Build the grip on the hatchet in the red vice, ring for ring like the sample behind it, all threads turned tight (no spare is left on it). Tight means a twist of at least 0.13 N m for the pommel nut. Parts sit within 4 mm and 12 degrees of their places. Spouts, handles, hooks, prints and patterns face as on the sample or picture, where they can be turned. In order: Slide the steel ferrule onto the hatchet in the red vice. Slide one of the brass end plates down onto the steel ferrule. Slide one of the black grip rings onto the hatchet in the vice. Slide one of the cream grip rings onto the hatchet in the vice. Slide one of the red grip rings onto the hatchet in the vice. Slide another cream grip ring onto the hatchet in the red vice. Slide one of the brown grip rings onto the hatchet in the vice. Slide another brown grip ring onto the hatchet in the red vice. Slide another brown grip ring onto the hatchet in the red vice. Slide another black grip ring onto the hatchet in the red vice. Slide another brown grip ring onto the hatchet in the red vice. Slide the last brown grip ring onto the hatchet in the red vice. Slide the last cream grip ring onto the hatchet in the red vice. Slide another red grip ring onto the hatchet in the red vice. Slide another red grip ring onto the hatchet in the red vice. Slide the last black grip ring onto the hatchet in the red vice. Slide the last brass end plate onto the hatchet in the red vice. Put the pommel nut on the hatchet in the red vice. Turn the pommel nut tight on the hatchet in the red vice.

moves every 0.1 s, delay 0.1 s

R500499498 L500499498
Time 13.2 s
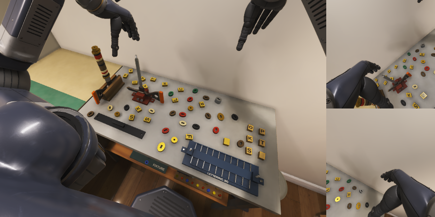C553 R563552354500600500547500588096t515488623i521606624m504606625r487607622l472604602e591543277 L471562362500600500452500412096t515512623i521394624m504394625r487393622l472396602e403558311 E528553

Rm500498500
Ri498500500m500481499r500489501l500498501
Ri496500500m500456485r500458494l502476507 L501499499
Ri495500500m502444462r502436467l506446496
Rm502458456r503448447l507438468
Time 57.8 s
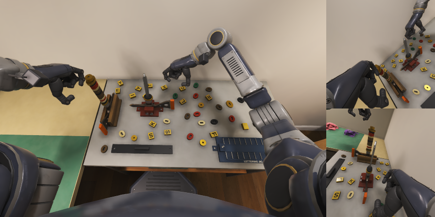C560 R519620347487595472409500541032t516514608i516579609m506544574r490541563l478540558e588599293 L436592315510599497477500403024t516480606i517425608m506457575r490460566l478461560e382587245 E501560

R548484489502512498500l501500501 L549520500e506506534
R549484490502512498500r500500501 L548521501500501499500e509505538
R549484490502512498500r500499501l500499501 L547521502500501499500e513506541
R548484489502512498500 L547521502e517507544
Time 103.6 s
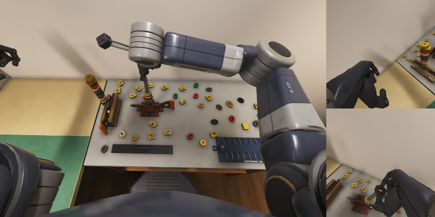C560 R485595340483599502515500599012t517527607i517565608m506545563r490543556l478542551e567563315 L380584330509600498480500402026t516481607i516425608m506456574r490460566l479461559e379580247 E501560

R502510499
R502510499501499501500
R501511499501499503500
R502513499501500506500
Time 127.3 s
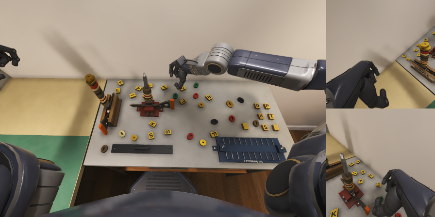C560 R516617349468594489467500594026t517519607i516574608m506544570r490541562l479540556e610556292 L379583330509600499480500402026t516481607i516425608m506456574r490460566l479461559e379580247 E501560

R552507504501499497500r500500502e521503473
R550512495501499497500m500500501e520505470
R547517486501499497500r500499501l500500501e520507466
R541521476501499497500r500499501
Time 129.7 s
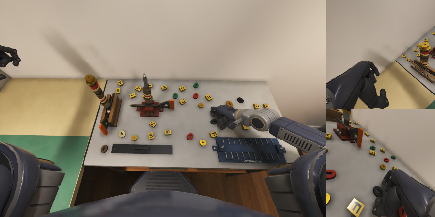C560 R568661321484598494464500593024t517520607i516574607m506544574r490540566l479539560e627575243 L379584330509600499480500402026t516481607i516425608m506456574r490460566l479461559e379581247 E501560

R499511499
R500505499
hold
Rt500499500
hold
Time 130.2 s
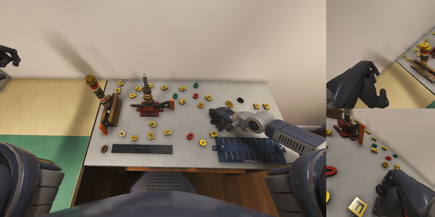C560 R567665321484598494464500593024t517520606i516574607m506544574r490540566l479539560e626578244 L379584330509600499480500402026t516481607i516425608m506456574r490460566l479461559e379581247 E501560

Rt500503500i500496500
Rt500504500i500495500
hold
Ri500495500
Ri500496501
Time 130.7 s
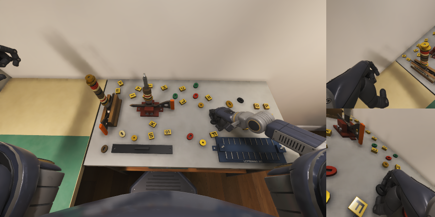C560 R567665320484598494464500593020t517522606i517570607m506544574r490540566l479539560e626578244 L379584330509600499480500402026t516481607i516425608m506456574r490460566l479461559e379581247 E501560

Rt500503501i500496501
Rt501503500i501495500
Rt501504500i501495500
Rt500501500i500499500
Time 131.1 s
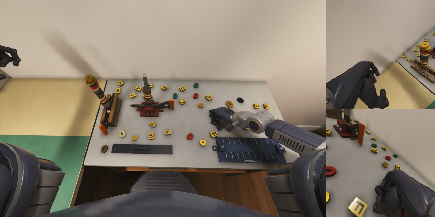C560 R567664321484598494464500593015t517524606i518565608m506544574r490540566l479539560e626578244 L379584330509600498480500402026t516481607i516425608m506456574r490460566l479461559e379581247 E501560

Rt500503499i500497498m500500499r500500499l500500499
Rt500507498i501493497m500500497r500500497l500500497
Rt501509497i502490495l501500497
R500499499t500508497m500500497r500500497
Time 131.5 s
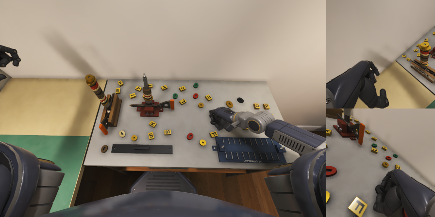C560 R567665321484598494464500593013t517526606i518565608m506544572r490540564l479539558e626578244 L379584330509600499480500402026t516481607i516425608m506456574r490460566l479461559e379581247 E501560

R500495499t500510497i502489496m500500497r500500497l501501497
R500487500t500508497i501490496m500500497
R499475502t500504498i501493497m500500497r500500497
R497465506t500503498i501494497m500500497r500500497l500500498
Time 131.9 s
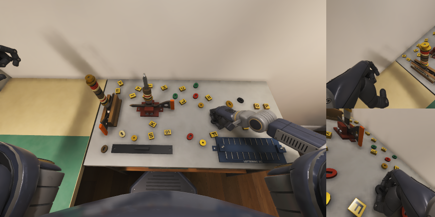C560 R567661321484599494464500593013t517527607i517565608m506544568r490540561l479540555e627577243 L379584330509600498480500402026t516481607i516425608m506456574r490460566l479461559e379581247 E501560

R490461516m500500497l500500498e504481516
R483460527m500500497r500501497l500500498e501484530
R480461533500501500500m500500497l500501498e498487536
R480463534
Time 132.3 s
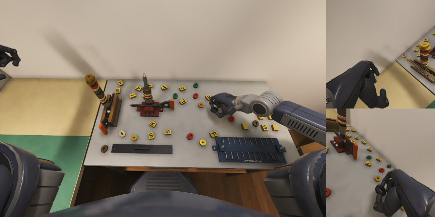C560 R562644330484599494464500593013t517527607i517565608m507544565r490541558l479540553e628570250 L379584330509600499480500402026t516481607i516425608m506456574r490460566l479461559e379581247 E501560

R478463533
R475462530m500501499r499501499l500501499
R471462524500501501500e488483537
R467462518e486481535
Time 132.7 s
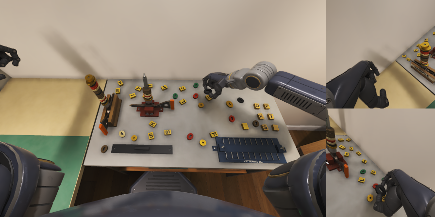C560 R551627344484598494465500594013t517527607i517565608m507544563r490541557l478541551e625564266 L379584330509600498480500402026t516481607i516425608m506456574r490460566l479461559e379581247 E501560

R462464510e484480534
R459466503501501500500
R456468497
R455469493i501493497r500501500e477480530
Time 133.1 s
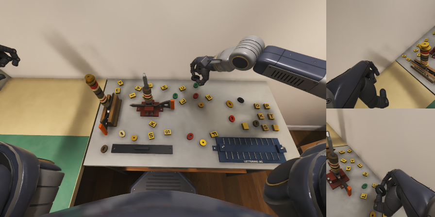C560 R534611348484598494466500594013t517527607i517565608m507545563r490542556l478542551e619555281 L379583330509600499480500402026t516481607i516425608m506456574r490460566l479461559e379580247 E501560

R455470491
R456470491
R455472491500501500500t500504498e468481528
R454475491t499503498e465481527
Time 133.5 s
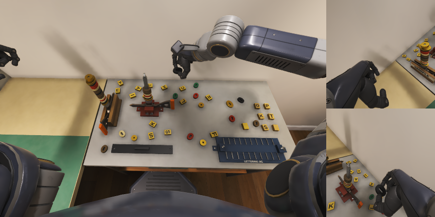C560 R514598345484599494466500594013t517527607i517565608m507545563r490542556l478542551e608547294 L379583330509600498480500402026t516481607i516425608m506456574r490460566l479461559e379580247 E501560

R452482491e461485526
R453490491e459491524
R465497493t500503498e468496517
R479501495500501501500
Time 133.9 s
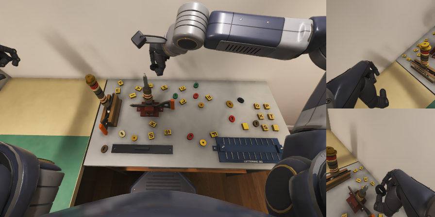C560 R493592341484599494467500594013t517527607i517565608m507545563r490543556l478542551e591540305 L380584330509600498480500402026t516481607i516425608m506456574r490460566l479461559e379580247 E501560

R491502497
R498501498
hold
hold
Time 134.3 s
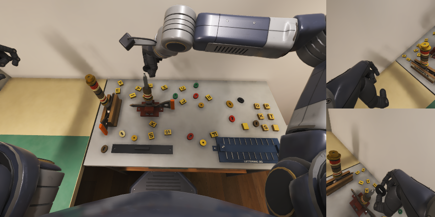C560 R489592340483598495468500595013t517527607i517565608m507545563r490543556l478542551e585540308 L380583330509600499480500402026t516481607i516425608m506456574r490460566l479461559e379580247 E501560

hold
R496501498500499500500
R492503496500498500500
R492504496
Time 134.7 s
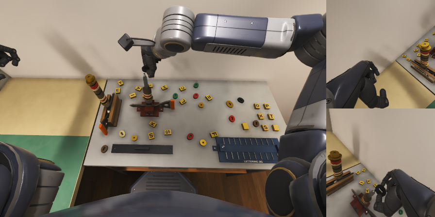C560 R488593340483598494467500594013t517527607i517565608m507545563r490543556l478542551e584540308 L380583330509600499480500402026t516481607i516425608m506456574r490460566l479461559e379580247 E501560

R495504498500499500500
R498503499
R499504498
R500506498
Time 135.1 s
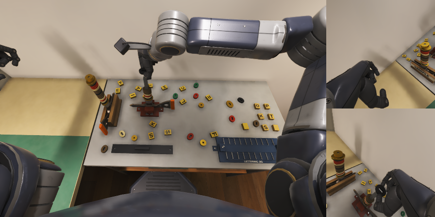C560 R485595340484598494466500594013t517527607i517565608m507545563r490543556l478542551e582541310 L380584330509600498480500402026t516481607i516425608m506456574r490460566l479461559e379580247 E501560

R501509499
R501510499
R501511499e500504501
R501512499499500504500e506507499
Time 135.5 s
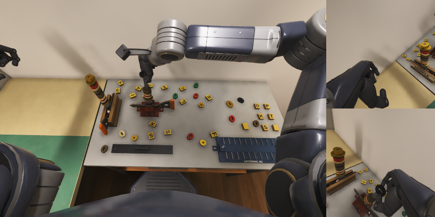C560 R485599339484598494466500594013t517527607i517565608m507545563r490543556l478542551e582543310 L380583330509600499480500402026t516481607i516425608m506456574r490460566l479461559e379580247 E501560

R502515499497500508500
R504524500495500512500t499504499
R503527500495500514500t499503499i501493498
R502528500497500510500
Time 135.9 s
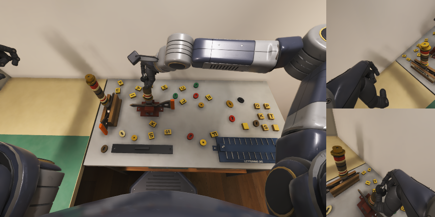C560 R485607339470595489465500594013t517527607i517565608m507545563r490543556l478542551e587551309 L380583330509600499480500402026t516481607i516425608m506456574r490460566l479461559e379580247 E501560

R501527500498500505500e505522497
R501520499e500513499
R501512499500500501500e500508499
R501506499
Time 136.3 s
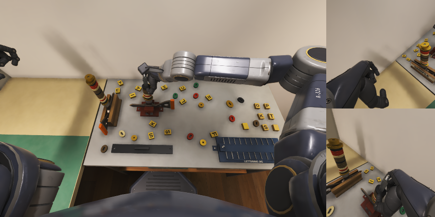C560 R485617339464592486465500594013t517527607i517565608m507545563r490543556l478542551e590561307 L379583330509600499480500402026t516481607i516425608m506456574r490460566l479461559e379580247 E501560

hold
Rt499504498
Rt499505497i501491496
Rt499504498i501493497
R502501500t500502499i501498499
R505500501t500499500i500501500
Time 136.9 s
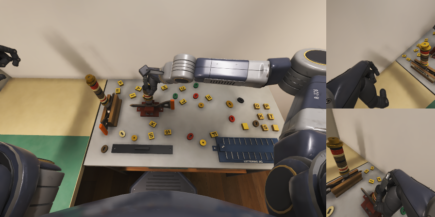C560 R485618339463592486465500594013t517527606i517565608m507545563r490543556l478542551e591563307 L380584330509600499480500402026t516481607i516425608m506456574r490460566l479461559e379581247 E501560

R512499504t500497500i500502500
R521498506500501499500t498496500i499503500
R529493504501505498500t498496500i499505500e520492489
R531491496501509497500t498489502i498512500m500499505r500499502l500499504e518490489
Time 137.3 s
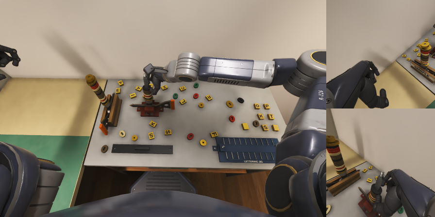C560 R490618341464592487466500594017t517524607i517567608m507545563r490543556l478542551e594562305 L380584330509600498480500402026t516481607i516425608m506456574r490460566l479461559e379581247 E501560

R521498476501513496500t499492501m500499506r500498506l500499503e509497494
R507507458501516496500i499507500m500500506r500500505l501498506e494509503
R497511450501517496500m500500506r500499503l500500503e480516512
R493513449500516496500m500500506r500500502l500500503e466518518
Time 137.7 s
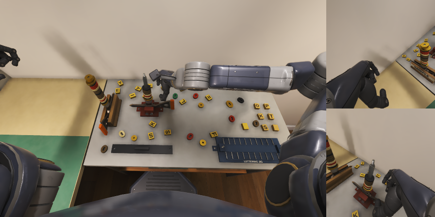C560 R498618332467594495484500599031t516515608i516579608m506544568r490541561l478540555e598561303 L379583330509600499480500402026t516481607i516425608m506456574r490460566l479461559e379580247 E501560

R487514452500515496500r500500502l500500502e450520522
R480516455500514495500r500500502e434525522
R470516461500512495500r500500502e424523518
R463517467499510495500r500500502l501500501e422522509
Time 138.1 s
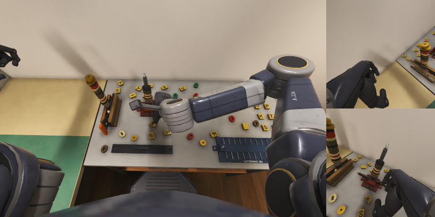C560 R492624312472596502507500600031t516515608i516579608m506544574r490541563l478540558e578571311 L379584330509600498480500402026t516481607i516425608m506456574r490460566l479461559e379580247 E501560

R459516473499508495500r500500502e427519500
R457516477499506495500e433515493
R456516480499505496500r500499501l500499501e439513487
R455515481499504497500e444510483
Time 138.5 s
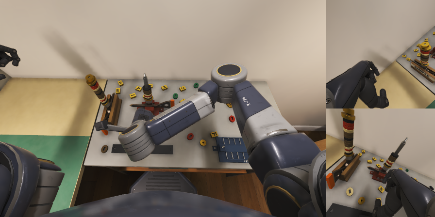C560 R475631301480598504520500598031t516515608i516579608m506544574r490541566l479540559e546579312 L380584330509600498480500402026t516481607i516425608m506456574r490460566l479461559e379580247 E501560

R455515482499504497500e446506479
R455516481499505496500e448504475
R456517482499505496500
R458520483499505497500
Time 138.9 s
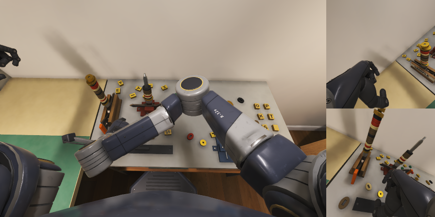C560 R455638293486599504528500596031t516515608i516579608m506544574r490540566l479539560e521582303 L380584330509600498480500402026t516481607i516425608m506456574r490460566l479461559e379580247 E501560

R464527485499506497500
R473531488499507497500
R485526494500506498500
R495518498500503499500e490503486
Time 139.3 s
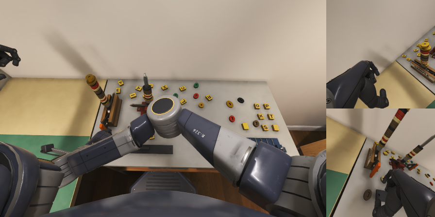C560 R439650287493600503537500593031t516515608i516579608m506544574r490540566l479539560e504586288 L380584330509600498480500402026t516481607i516425608m506456574r490460566l479461559e380580247 E501560

R500510500
R501503500500501501500
hold
hold
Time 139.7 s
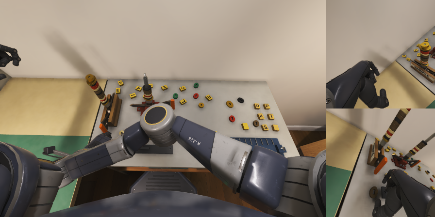C560 R438656286494600503540500592031t516515608i516579608m506544574r490540566l479539560e502587284 L380584330509600498480500402026t516481607i516425608m506456574r490460566l479461559e379580247 E501560

R499505500
R497510501
R496514500
R497517500
